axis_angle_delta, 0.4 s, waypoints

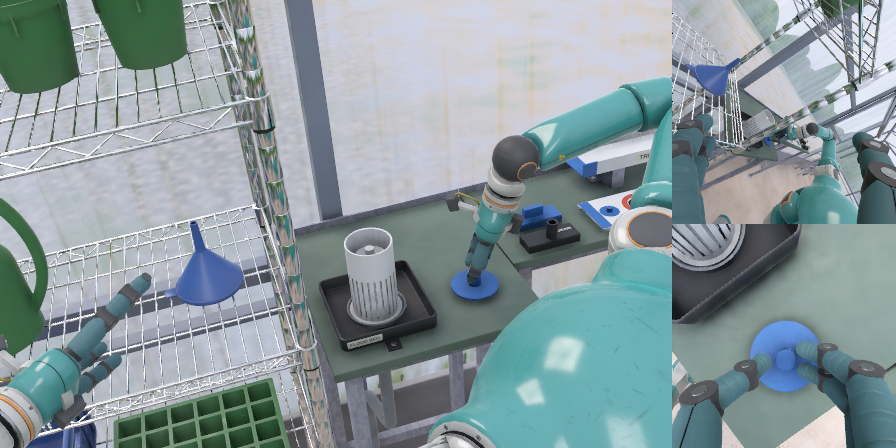R 394 -255 47, 26 12 -96, 44 -90 1, 23, tips 0 -21 145, 12 19 146, -12 20 146. L 432 348 331, 33 -94 -10, -51 -27 81, 126, tips 0 75 145, 12 -74 147, -12 -74 147. Base. Camera -234 573 858, 64 -54 -55, -70 -70 -12

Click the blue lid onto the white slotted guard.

right position: 0.0 0.1 -1.2; rotation: -0.72 -0.69 -0.03 0.5; gripper: 1.0; thumb: 0.0 0.8 0.0; index: 0.0 -0.8 0.0; middle: 0.0 -0.6 0.0
left position: 0.0 0.0 0.0
base: 0.0 0.0 0.0
